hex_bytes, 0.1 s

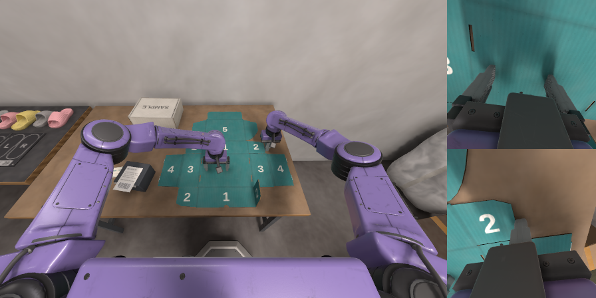R 241 660 511, 1 100 0, 100 -1 0, 0. L -34 657 383, 0 100 1, 100 0 0, 93. Base. Head 0 53. Camera 672, 0 79 61, 100 0 0

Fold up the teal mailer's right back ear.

8057FA7BC83A8017FFFFF800800800800800800000800800800800800
